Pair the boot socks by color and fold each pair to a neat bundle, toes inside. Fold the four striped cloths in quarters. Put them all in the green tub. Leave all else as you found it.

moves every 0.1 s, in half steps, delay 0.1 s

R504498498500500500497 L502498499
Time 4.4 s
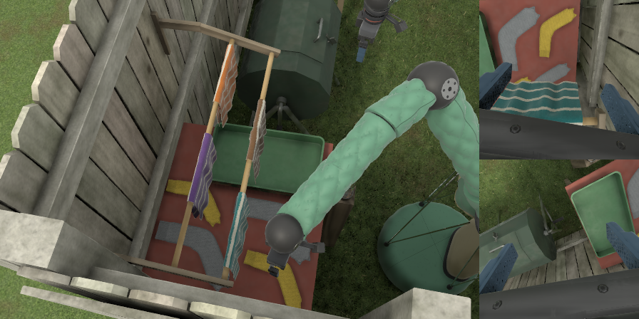C565 R587788480500600500457500410110e686753556 L515804322500600500456500410110e610732404

R502502499501510502500
R502510499499526503495
R503518501499536503500
R503520501500538504497e502498499
R503520501500538504500e503496496
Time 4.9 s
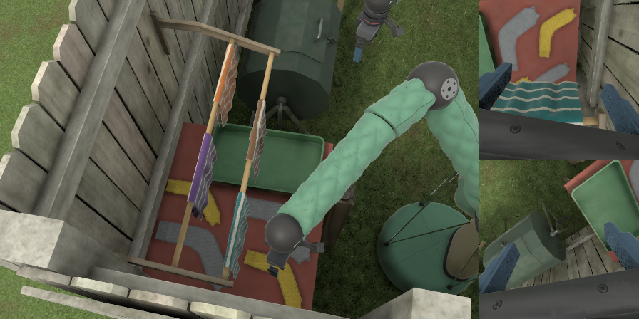C565 R586791480499600500441499420102e687752556 L515804322500600500456500410110e610733404

R502518499498540505497e501496497
R503520501497540504500e497500499
R501520502497540504497e497498499
R501520502500538504500e496498497
R500520500500538504500e497496495
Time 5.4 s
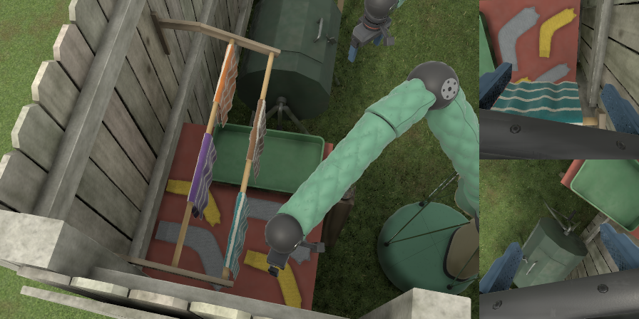C565 R586796481495600499418496443096e691750556 L515804322500600500457500410110e610733404

R502520499500538504500e497496495
R503520501499540503495e497496495
R503518501499540503500e496496495
R503520501498540505497e495496494
R501520502498540505500e495494494
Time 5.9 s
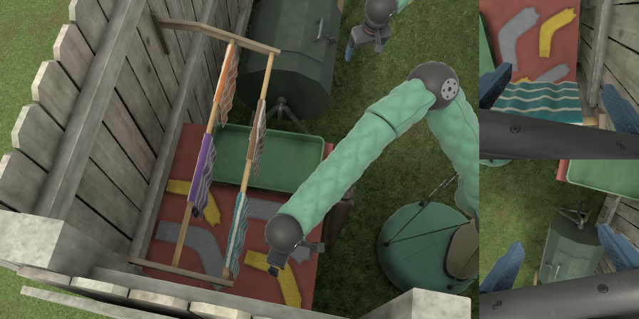C565 R586803482492600501403492478088e693747555 L515804322500600500457500410110e610733404

R501518502500538504500 L504498498
R501520502500538504500
R502520499500540504495
R503520501499540503500e492492488
R503518501499538503497e491490486
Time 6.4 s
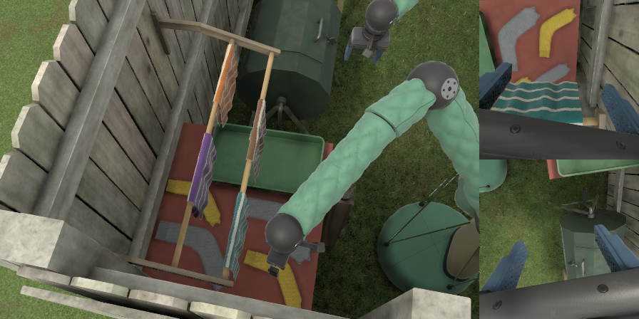C565 R586809482489599504402488514083e695744553 L515804322500600500457500410110e610733404

R503520501498538505500e492490488
R503520501498540505497e490490487
R503518501498538505500
R501518502496538506500
R501520502494538507500
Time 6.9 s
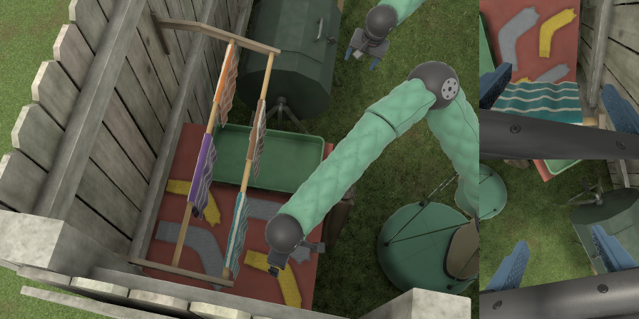C565 R586814483487599506411486544077e697740549 L515804322500600500457500410110e610732404

R501520502493538508495e495496494
R500520500494538510500
R503518501494538510497e490502498
R503518501493538508500e487512506
R501520502493538508500e485516509
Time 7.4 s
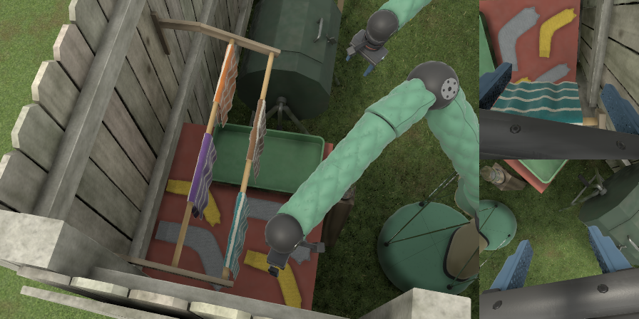C565 R585820484481598505435484575069e699738548 L515804322500600500457500410110e610732404

R501520502494538507500e482516509
R501520502495538509495
R501520502494536510500e484514508
R502518499494538510497e480524518
R503518501493538508500
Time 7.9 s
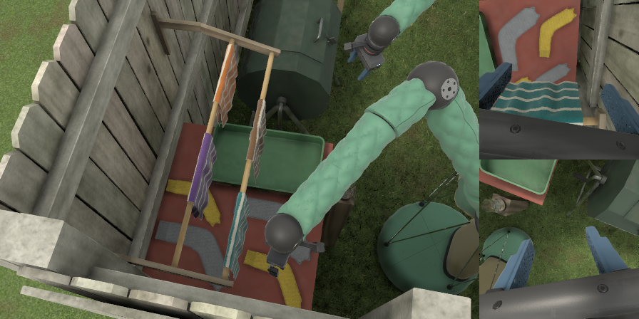C565 R585826484477597506463485591064e699739549 L515804322500600500456500410110e610733404

R501518502494538507497
R501520502494538507500e481510502
R502518499493538508500e476526516
R501520502494538510500e479520512
R501520502494538510495e480504496
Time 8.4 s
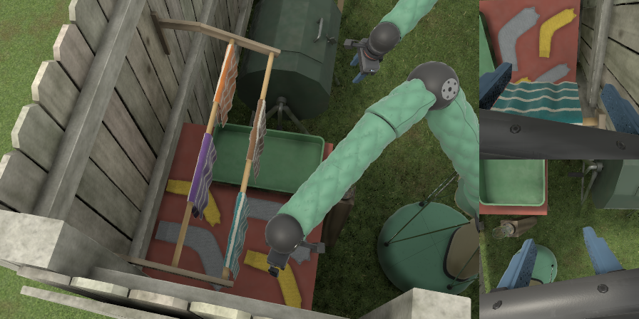C565 R584832485473596509500491600058e697742552 L515804322500600500457500410110e610733404

R503520501494538507500e477512502
R503518501494538507497e474526515
R501520502493538508500
R502520504494538510500
R501514502496528506500
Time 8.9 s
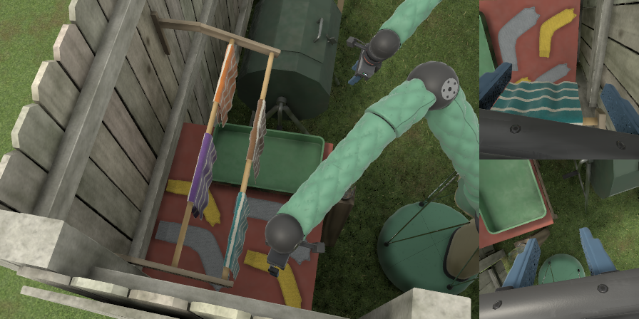C565 R584838486470594513535498594050e695744553 L515804322500600500457500410110e610733404

R502504499497514504500
hold
R504498498
hold
R504516503504500503500
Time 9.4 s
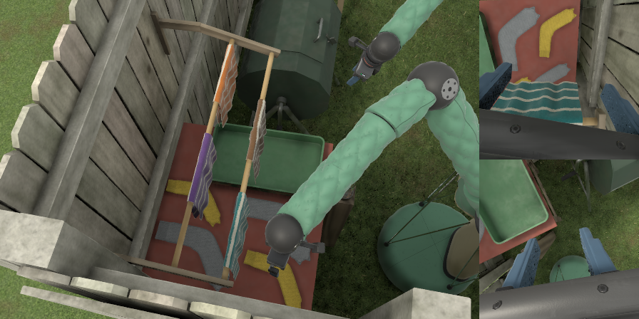C565 R584839486469594515543500590050e695743551 L515804322500600500457500410110e610733404

R502542508505502506500e471538523
R501562511505502511500e463554535
R502570514506502513500e463558535
R502568514509502514500e463564539
R504568514508502512500e463564535
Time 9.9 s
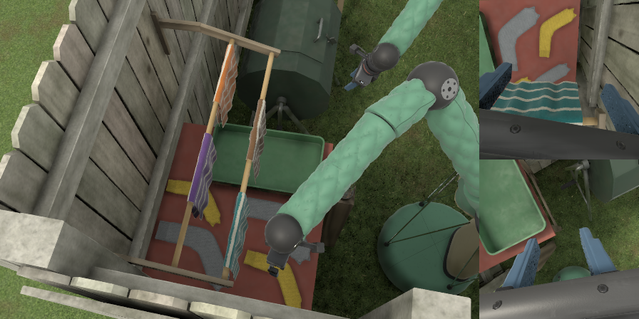C565 R584853489462591519545500589050e690750556 L515804322500600500456500410110e610733404

R503568512506502513500e463570535
R503566512506502513500e465578539
R503568512506502513500
R501568513508502512500e464568526
R501566511508502512500e467584533
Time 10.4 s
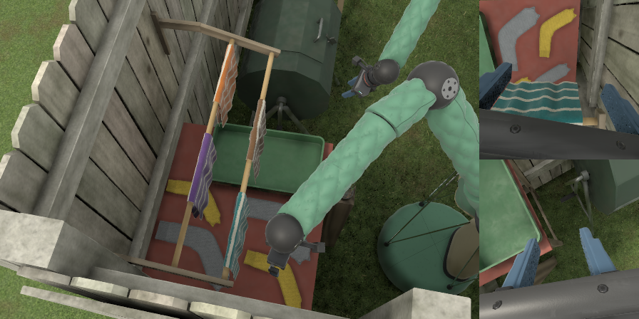C565 R584871493453585525546500589050e683767565 L515804322500600500457500410110e610732404

R503568512506502513500
R501568513507502514500
R501564513509500514500
R503548507506500508500e479564516
R504522503
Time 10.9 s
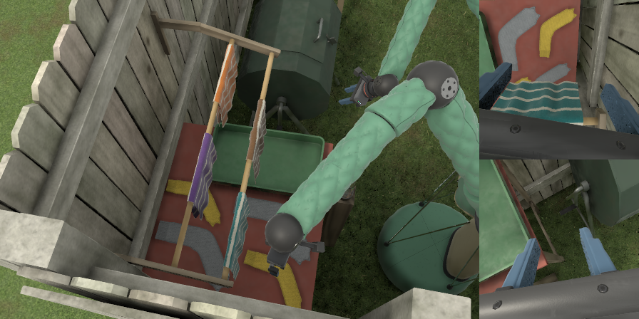C565 R584889496444577531547499588050e676785571 L515804322500600500456500410110e610732404

R502502499
hold
hold
hold
R501496497
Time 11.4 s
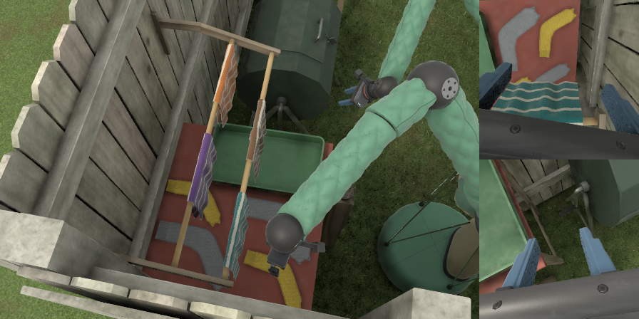C565 R584891497444577531548500588050e676790573 L515804322500600500457500410110e610732404

R503494496
hold
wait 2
L501498497
L496498500502504504500
L487498506503508507500
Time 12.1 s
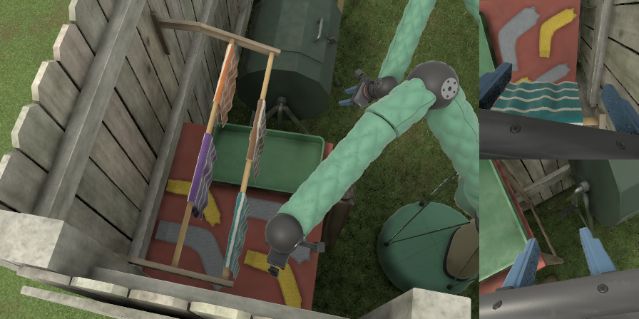C565 R584890496444577531548500588050e676789573 L515804322500600500456500410110e610733404

L478498510507514510500e486506493
L469498514509518514500e483506492
L459498521511524519500e485504487
L450496526511528524500e488502484
L442492532511532528500e487500482
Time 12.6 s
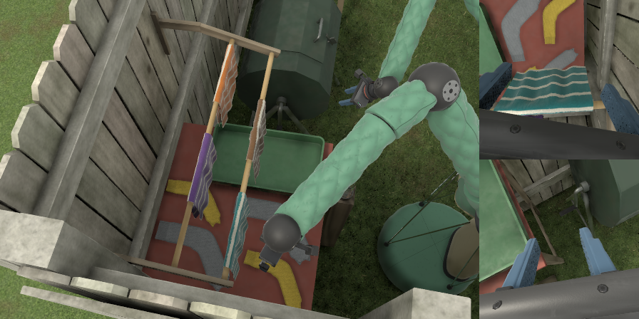C565 R584890496444577531548500588050e676789573 L508804326490599506445500417110e610731402

L437486534514534533500e488496479
L430480539513536538500e488494475
L427472541511536541500e489496472
L420464546510538549500e489496472
L422454546509536551500e490494469
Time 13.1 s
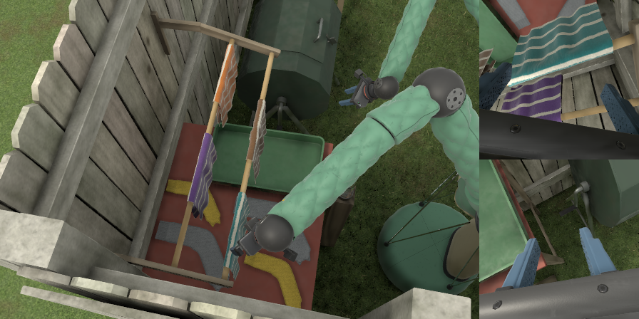C565 R584890496444577531548500588050e676789573 L490801335466591522424487437110e611728395

L422446546508532554500e489492468
L423436543505530557500e490494465
L426428539501526559500
L430420535499522560500
L435414531499516560500
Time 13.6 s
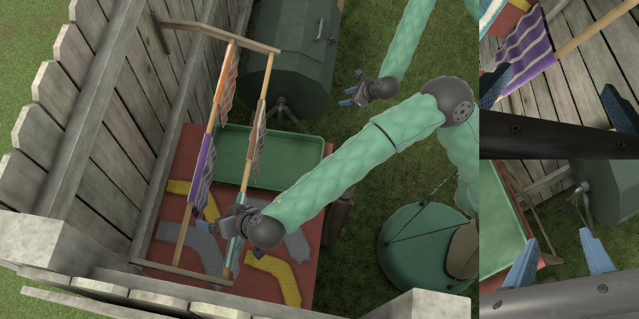C565 R584890496444577531548500588050e676789573 L469787347436566539423451459110e613723386

L440412524499510558500
L448412516497506555500e488496466
L455412508495500551500e490494460
L463414502495496546500e491496462
L469418499495492542500e489500468
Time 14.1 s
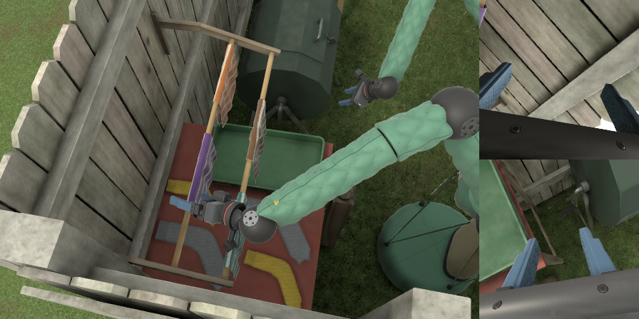C565 R584890496444577531548500588050e676789573 L453765352416531544453418468110e615719376

L473422495496490539500e488500470
L481432491496488533500e485502474
L483438488496488529500e486504476
L488444488496488524500e485504478
L490452487496488520500e484506481
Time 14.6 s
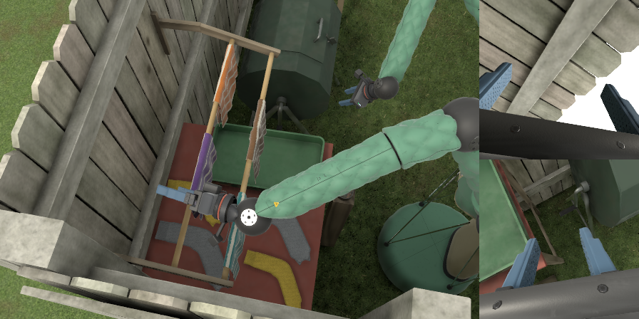C565 R584890496444577531548500588050e676789573 L446747351406505535484406470110e617716368

L494460487496488515500e484506485
L497466488497490512500e483508488
L498472492498492510500e483508492
L499480494498494505500e482510495
L501486497499496503500e481510498
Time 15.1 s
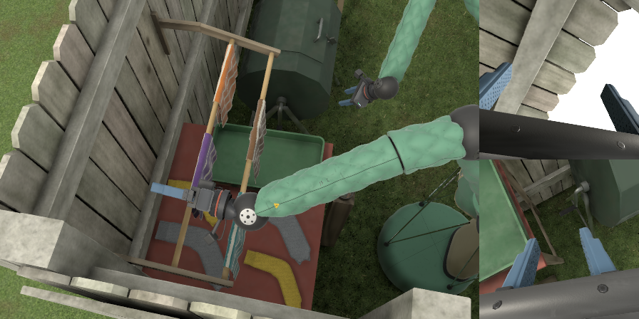C565 R584890496444577531548499588050e676789573 L443738348404493526499404473110e619715363

L504490498501498502500
hold
L504496498
hold
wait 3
L506494499
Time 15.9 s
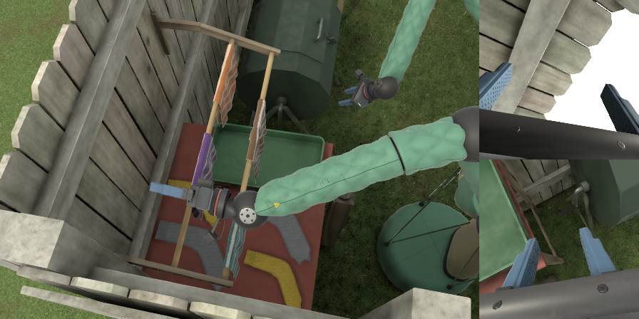C565 R584890496444577531548499588050e676789573 L443736347403492524501404473110e619714362

L508494498
L508494498
hold
hold
hold
L506524490497494488488e477516535
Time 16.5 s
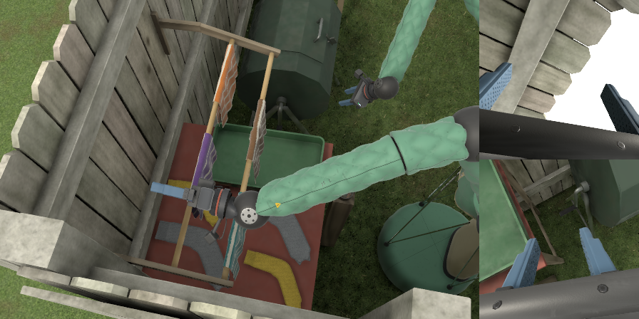C565 R584890496444577531548500588050e676789573 L444736347403492524501404473110e620714362

L509550481494490478476e475522565
L511562481492488473500e472528577
L512564479494486472483e470532574
L512562479494486472500e468536573
L513562476494486472488e463542572
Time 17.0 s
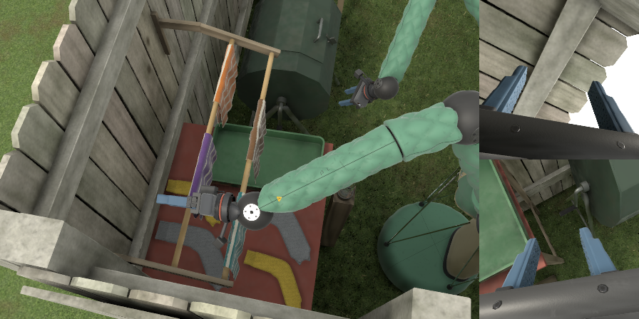C565 R584890496444577531548499588050e676789573 L445748343402510516486404476074e618717375

L512564474494486472500e458548575
L513564472494486472488e459544559
L514564473494488472500e463536539
L514560473494488472500e466532527
L509538482496492482500
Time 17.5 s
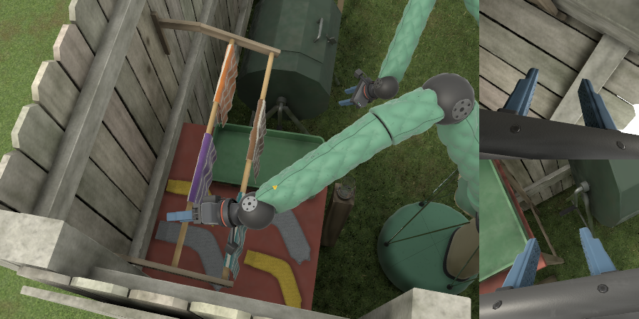C565 R584890497444577531548500588050e676789573 L448765337406535504465409478050e613724390

hold
hold
hold
L504498498e474526521
Le462546547
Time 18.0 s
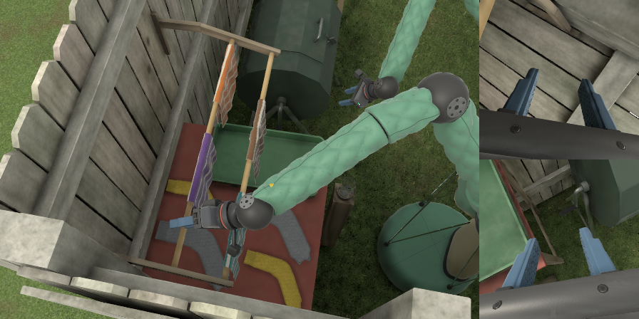C565 R584890496444577531548500588050e676789573 L449770335409542500459411478050e611726391

Le455562563
Le452570567
Le452572562
Le450576559
R503496496 Le451578552
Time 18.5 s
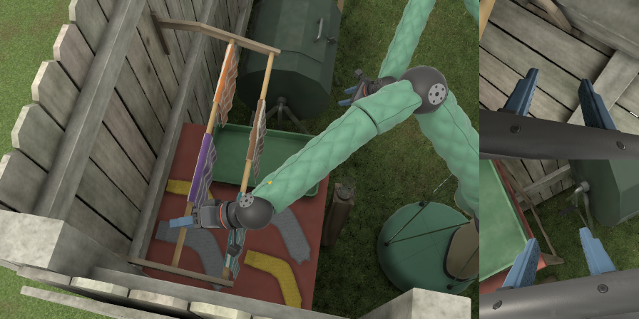C565 R584890497444577531548500588050e676789573 L449771336409542500459412479050e604738405

Le450580548
L502498495e449582542
Le447586538
Le449588533
Le449588528
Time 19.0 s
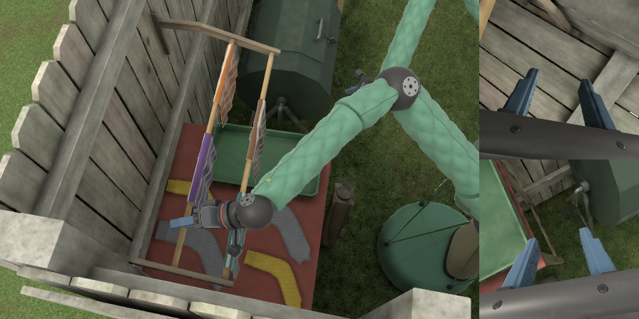C565 R584890496444577531548500588050e676789573 L449770335409542500459412478050e595755417

Le449590524
Le451590519
Le453590513
Le452590507
Le453590502
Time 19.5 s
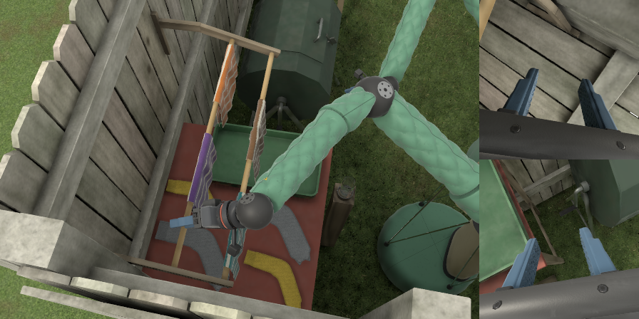C565 R584890496444577531548500588050e676789573 L449771336409542500459412479050e585775423

L502498495e453592498
Le455592494
Le454592486
Le457590483
Le456592477
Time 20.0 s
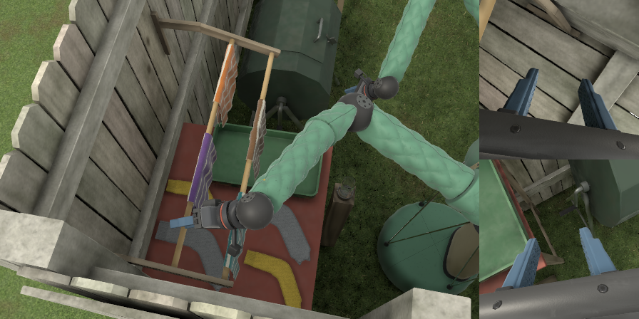C565 R584890496444577531548500588050e676789573 L449770335409542500459412479050e575795423

Le458586471
Le461584468
Le463580464
Le463584458
Le465584454
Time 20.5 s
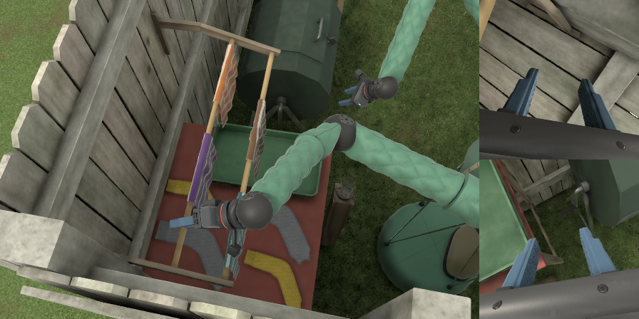C565 R584890496444577531548500588050e676789573 L449771335409542500459412479050e565815416

Le473560462
hold
hold
hold
hold
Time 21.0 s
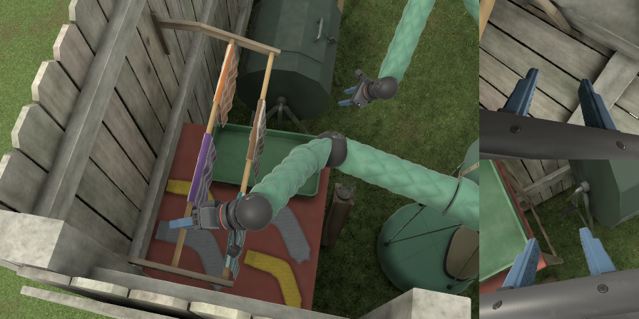C565 R584890496444577531548499588050e676789573 L449771335409542500459412478050e560826409

hold
L505484491492492511500
L510470484484482518500
L517462483481478525500
L522454485480478527500e503558507
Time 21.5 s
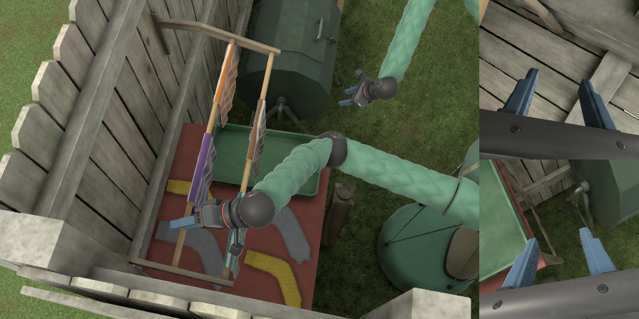C565 R584890496444577531548500588050e676789573 L449768334407536493465408481050e561829410

L525454488480480527500
L530452488480480527500
L532450492480482527500
L535450495480482527500
L539446499481482529500
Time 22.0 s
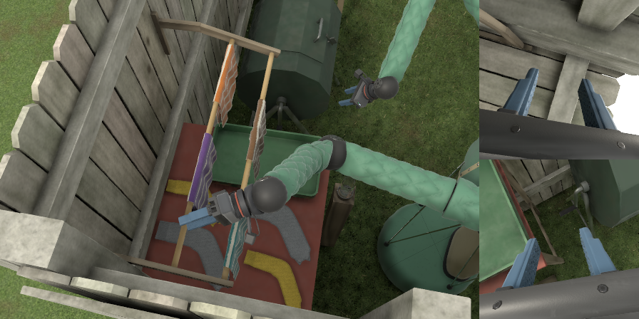C565 R584890496444577531548500588050e676789573 L455757332405511472490401495050e562841413

L541446503481482529500
L547444507481484529500
L551446509481484529500
L553446510481484529500
L555448514481484531500
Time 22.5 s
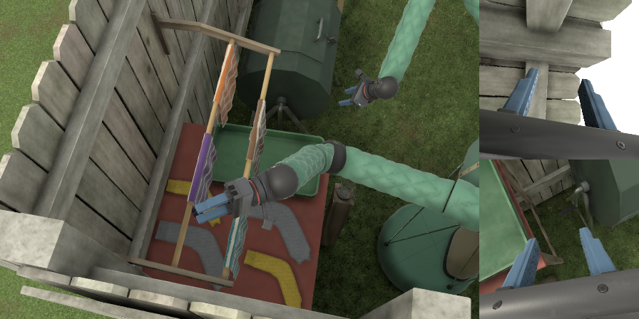C565 R584890496444577531548500588050e676789573 L466743334411481458514402514050e564852414

L558448515481484531500
L559450517481486529500
L561450518481486529500
L565452520481486531500
L566454522482486533500
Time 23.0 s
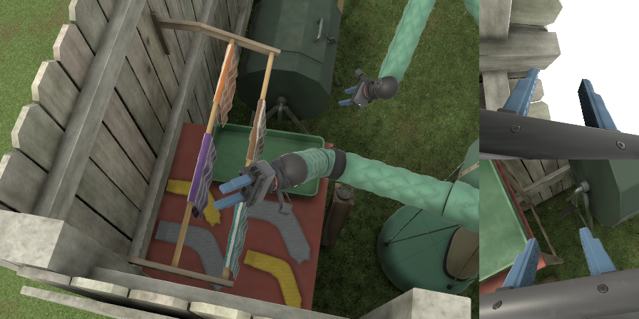C565 R584890496444577531548500588050e676789573 L481731339426452453535413534050e565863412

L569456525480486532500
L569458525481484531500
L571460524482484533500
L572464526482486533500
L575468524481486531500
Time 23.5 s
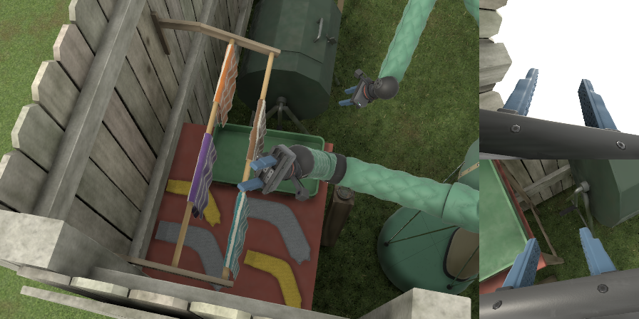C565 R584890496444577531548500588050e676789573 L496721346446429455549430551050e567870411

L573472523483486530500
L576474526481484531500
L576478530481484531500
L577482532481484531500
L577486537481484531500
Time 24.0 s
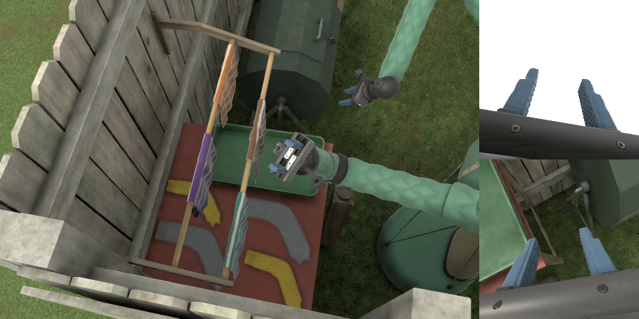C565 R584890496444577531548500588050e676789573 L516713356476410465558457570050e569874413

L574492540481484529500
L575498547481484529500
L575502551481484529500
L574506558480484527500e513526505
L571512566477484526500e509534491
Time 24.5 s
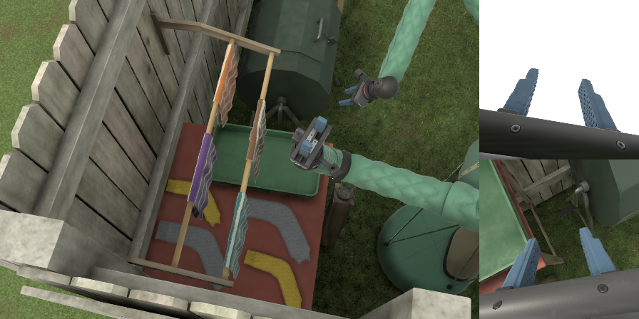C565 R584890497444577531548500588050e676789573 L535712369504402481554486583050e573877417

L564520571475482523500
L563522578475480523500
L555524580474478519500
L547522577475480516500
L527516549483486510500
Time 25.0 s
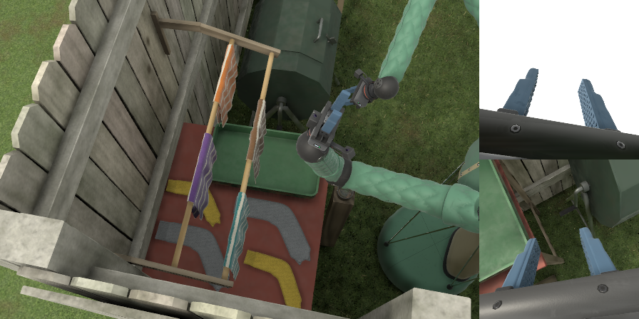C565 R584890497444577531548500588050e676789573 L551717390524403505540514591050e574886412

hold
L503498496
hold
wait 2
L501498493
L499498489
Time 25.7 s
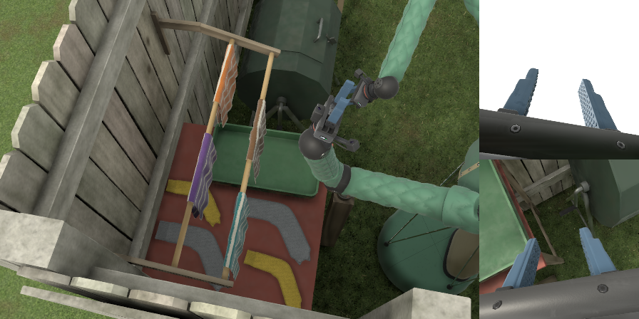C565 R584890497444577531548500588050e676789573 L554720397528405514533523591050e573889409

hold
hold
hold
L506510526491488504500
L511524557481476507500
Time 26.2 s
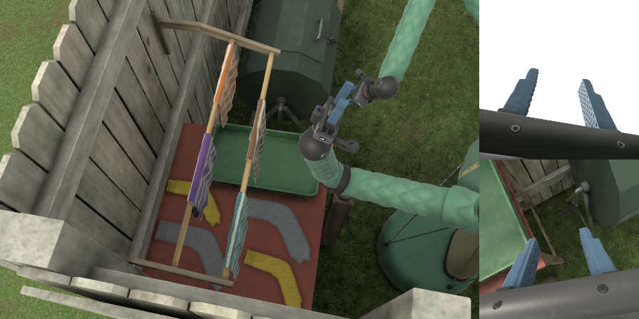C565 R584890497444577531548500588050e676789573 L554720396528405514534523591050e573889408

L512534572477472507500
L511536570477472508500
L509540571476472509500
L508544574476472509500
L506546568476472509500
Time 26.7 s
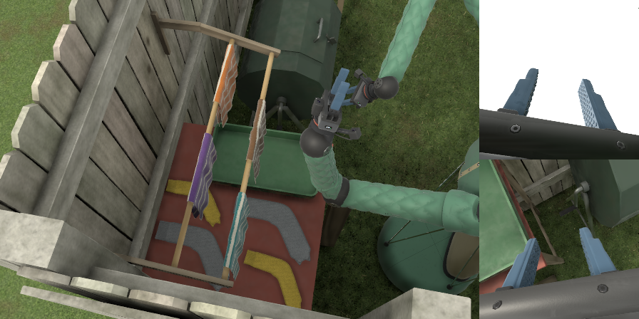C565 R584890497444577531548500588050e676789573 L556729414528412537510542590050e572897397

L506550568475474512500
L503554567473474513500
L500558566472474511500
L499560564472476511500
L498562563472476511500
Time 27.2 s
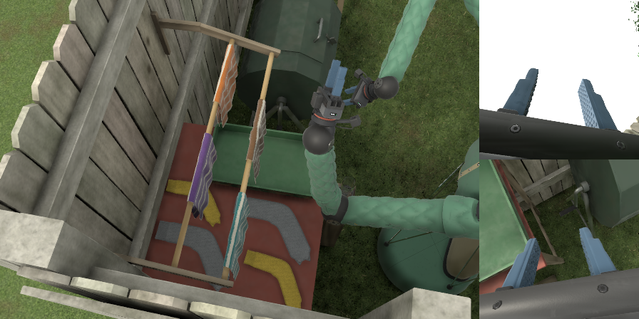C565 R584890497444577531548500588050e676789573 L556742433523425562486561578050e570904381

L497566559472476511500
L495568555472478511500
L492572554472480511500
L492576553470480512500
L491580551470478512500
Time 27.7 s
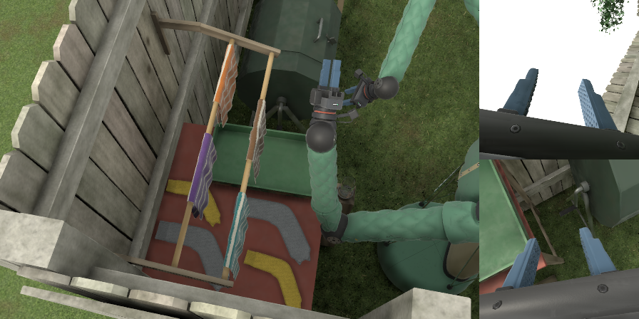C565 R584890496444577531548500588050e676789573 L554760449515445582466575556050e569907365

L488580545470478512500
L488584541468480513500
L489586538468482513500
L488588535468482513500e501504460
L487582528471484509500
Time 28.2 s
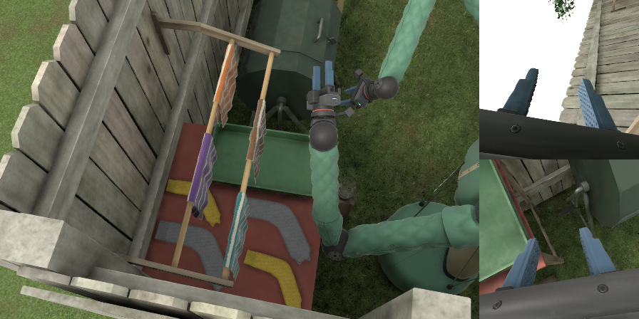C565 R584890496444577531548500588050e676789573 L550783461503470595450582527050e568908350

L492552517481490507500
hold
hold
hold
hold
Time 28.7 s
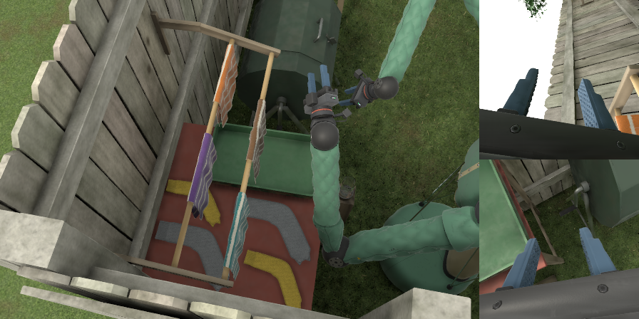C565 R584890496444577531548500588050e676789573 L548795465496484599444582511050e569908345

hold
L504496500
L505496502
hold
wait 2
L494536507486492504500
